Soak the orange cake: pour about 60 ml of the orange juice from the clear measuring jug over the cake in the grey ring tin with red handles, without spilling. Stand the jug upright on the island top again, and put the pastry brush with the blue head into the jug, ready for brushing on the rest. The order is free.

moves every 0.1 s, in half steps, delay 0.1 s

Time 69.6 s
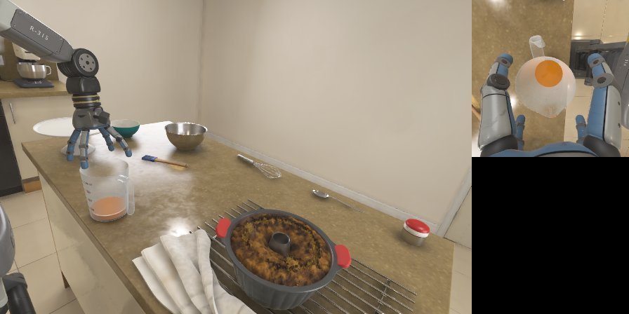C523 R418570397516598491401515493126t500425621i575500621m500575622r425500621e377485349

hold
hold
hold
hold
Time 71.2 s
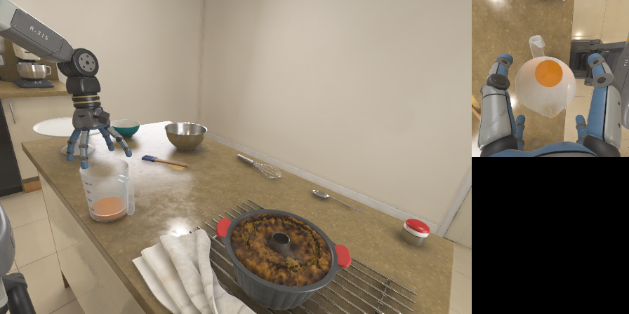C523 R418570397516598491401516493126t500425621i575500621m500575622r425500621e377485349

hold
hold
hold
hold
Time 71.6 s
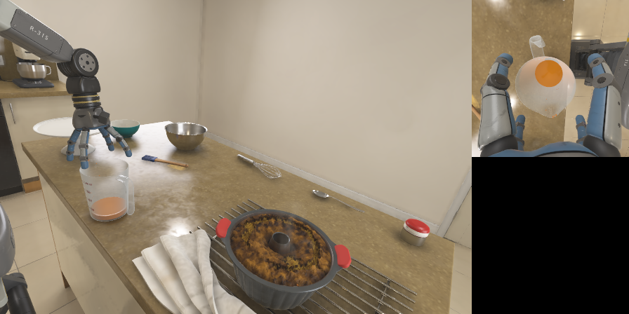C523 R418570397516598491401516493126t500425621i575500621m500575622r425500621e377485349

hold
hold
hold
hold
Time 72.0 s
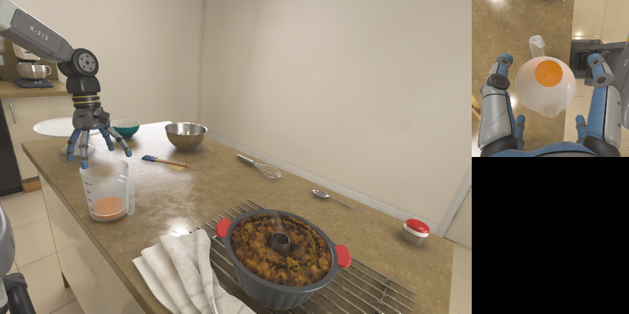C523 R418570397516598491401516493126t500425621i575500621m500575622r425500621e377485349

hold
hold
hold
hold
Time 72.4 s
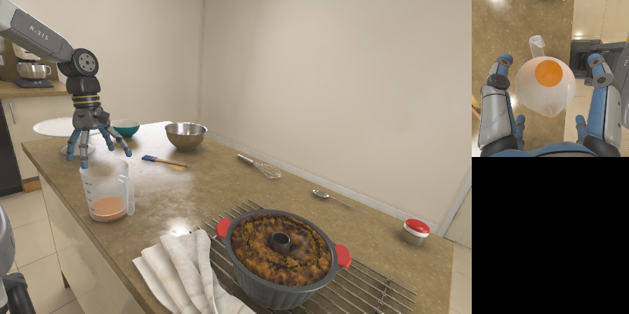C523 R418570397516598491401516493126t500425621i575500621m500575622r425500621e377485349

hold
hold
hold
hold
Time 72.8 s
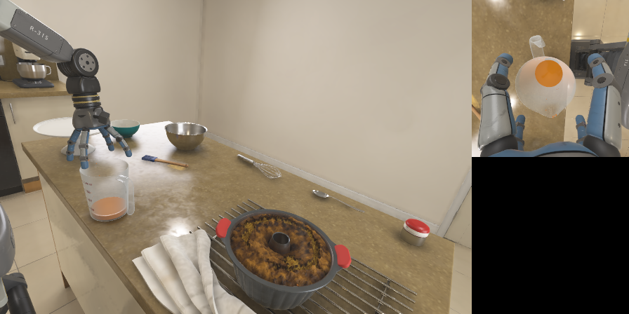C523 R418570397516598491401516493126t500425621i575500621m500575622r425500621e377485349

hold
hold
hold
hold
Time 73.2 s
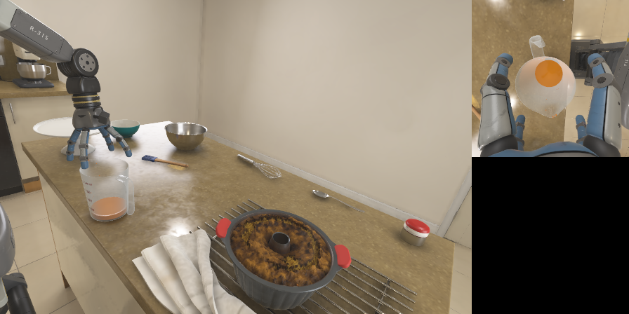C523 R418570397516598491401516493126t500425621i575500621m500575622r425500621e377485349

hold
hold
hold
hold
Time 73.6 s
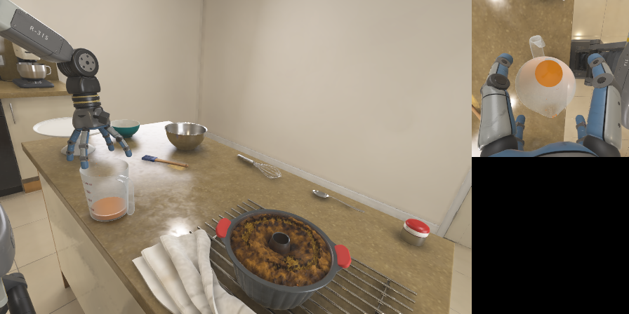C523 R418570397516598491401516493126t500425621i575500621m500575622r425500621e377485349

hold
hold
hold
hold
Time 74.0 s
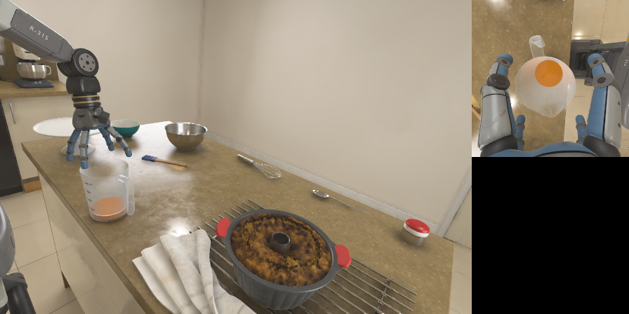C523 R418570397516598491401516493126t500425621i575500621m500575622r425500621e377485349

hold
hold
hold
hold
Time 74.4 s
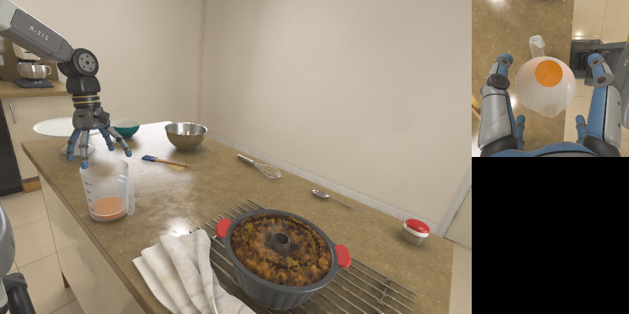C523 R418570397516598491401516493126t500425621i575500621m500575622r425500621e377485349

hold
hold
hold
hold
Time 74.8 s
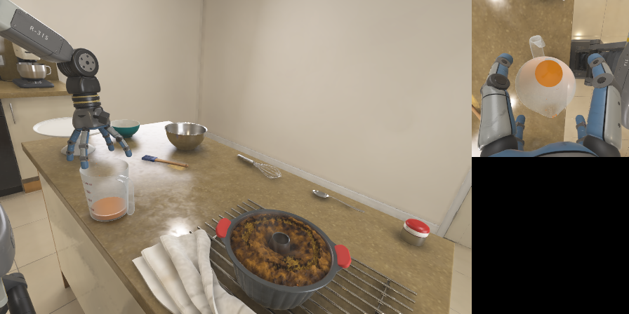C523 R418570397516598491401516493126t500425621i575500621m500575622r425500621e377485349

hold
hold
hold
hold
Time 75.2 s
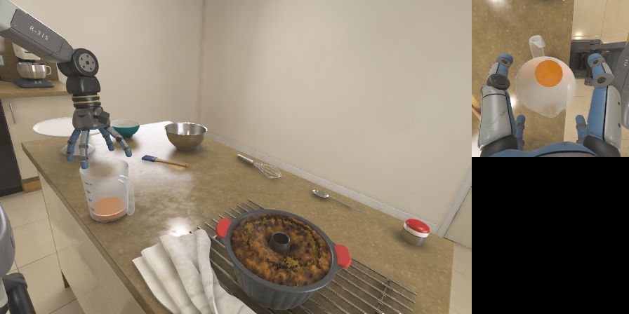C523 R418570397516598491401516493126t500425621i575500621m500575622r425500621e377485349

hold
hold
hold
hold
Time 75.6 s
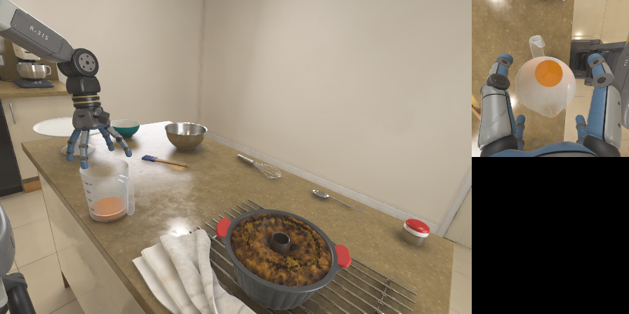C523 R418570397516598491401516493126t500425621i575500621m500575622r425500621e377485349

hold
hold
hold
hold
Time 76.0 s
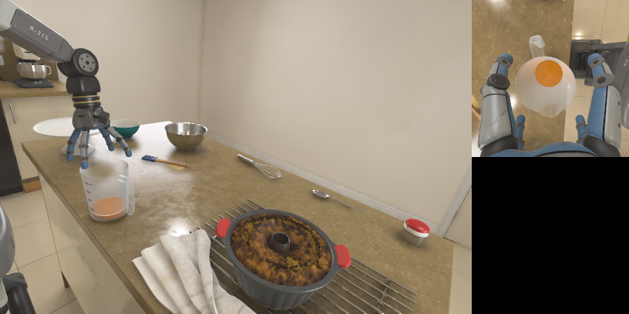C523 R418570397516598491401516493126t500425621i575500621m500575622r425500621e377485349

hold
hold
hold
hold
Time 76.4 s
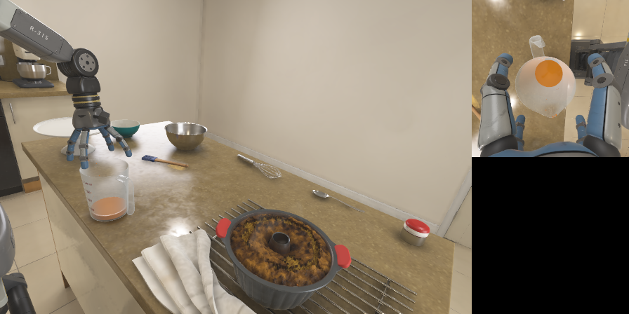C523 R418570397516598491401516493126t500425621i575500621m500575622r425500621e377485349

hold
hold
hold
hold
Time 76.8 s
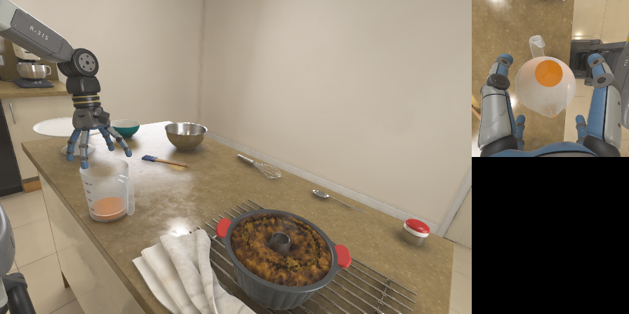C523 R418570397516598491401516493126t500425621i575500621m500575622r425500621e377485349

hold
hold
hold
hold
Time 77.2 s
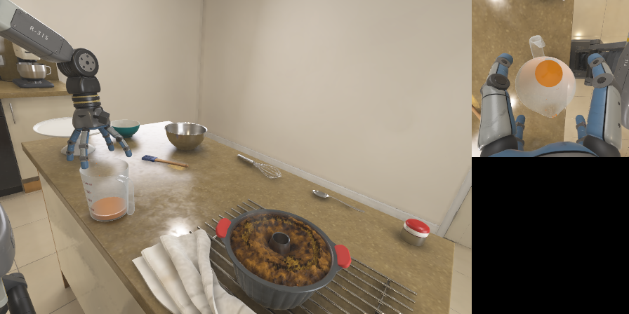C523 R418570397516598491401516493126t500425621i575500621m500575622r425500621e377485349

Rt500501501i500500501
Rt500510505i492500504m500494503r508500504
Rt500538510i473500509m500475509r527500509
Rt500564505i455500510m500456510r546500509
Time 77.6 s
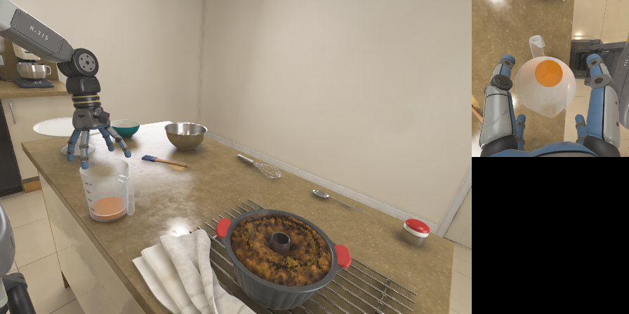C523 R418570397516598491401516493126t500431625i572500624m500572623r429500623e377485349

Rt500579488i456500506m500451506r544500506
Rt500561481i463500501r535500501
Ri478500498r521500499
Rm500490499r511500499
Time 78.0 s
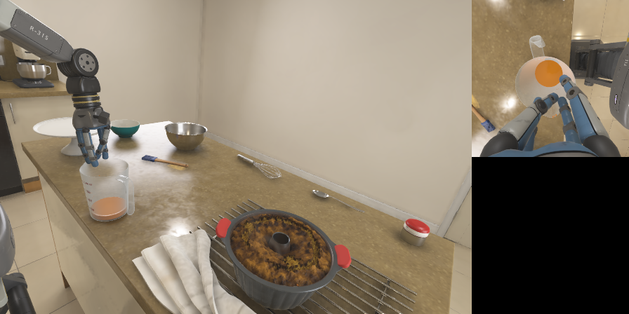C523 R418570397516598491401516493000t500514618i525500632m500525632r475500632e377485349

hold
Rm500496499
Rm500495499
hold
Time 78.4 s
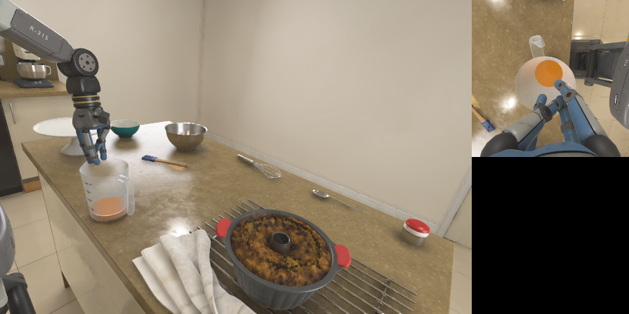C523 R418570397516598491401516493000t500517616i518500630m500523632r482500631e377485349

Rm500496499
hold
hold
Rm500495499
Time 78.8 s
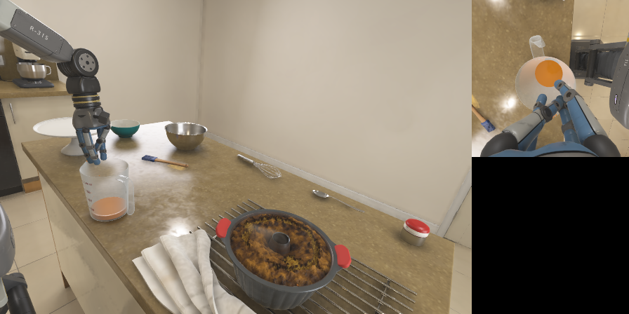C523 R418570397516598491401516493000t500518615i518500630m500523631r482500631e377485349

hold
hold
hold
hold
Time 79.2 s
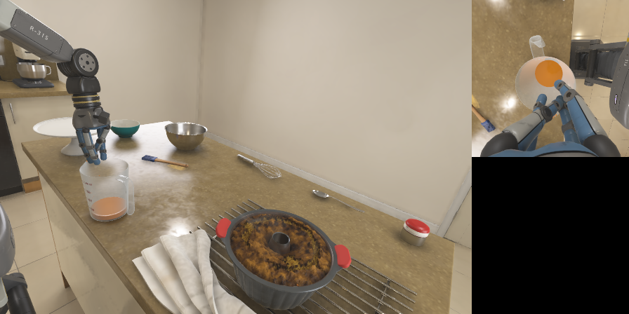C523 R418570397516598491401516493000t500518615i518500630m500523631r482500631e377485349

hold
Rt500503497m500495500
R501496503502498501500
R501496514504496502500t500503496m500497500
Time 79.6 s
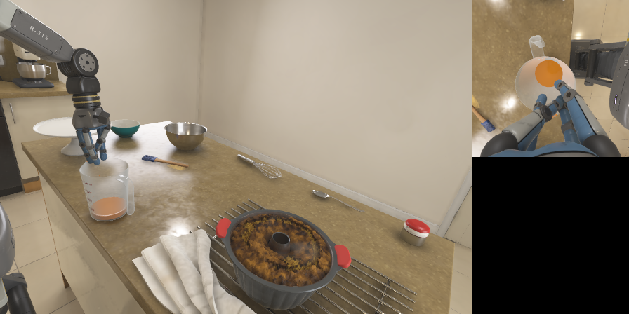C523 R418570397516598491401515493000t500517615i518500630m500524632r482500631e377485349

R504496536506494501500t500504496m500494499
R505496559512490499500m500494499
R507496581518486500500t500506495
R508498597520484501500t500505495
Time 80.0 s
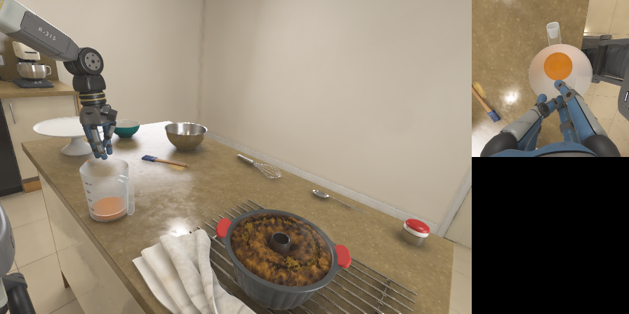C523 R418569407516599498402516488000t500516615i518500630m500524632r482500631e378486353

R509506607522482501500
R509514611523480499500m500495499
R511522612525480500500m500496499
R511528612524480501500t500505496
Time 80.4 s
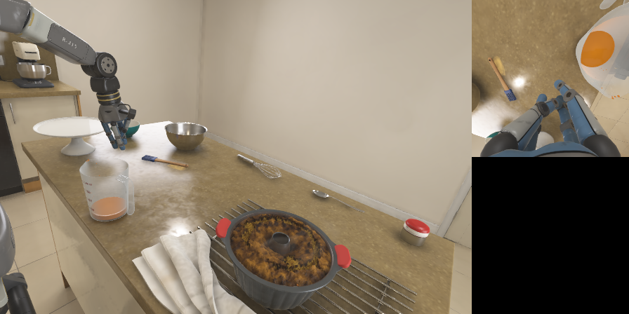C523 R420571431514598516404518477000t500517615i518500630m500523632r482500631e383491364

R514536611521482502500t500505495
R517542609518486500500t500504496m500497499
R524546605514492499500t500504496m500498499
R526550600510496498500t500505496m500499499
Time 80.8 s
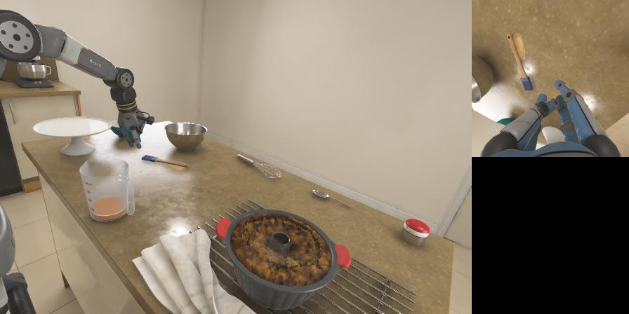C523 R423579456511595530407520468000t500517614i518500630m500523631r482500631e389502378

R528552592513498498500t500504497m500500499
R529548583516498495500m500499500
R529540574523500492500m500498500
R525534563530500491500m500497500
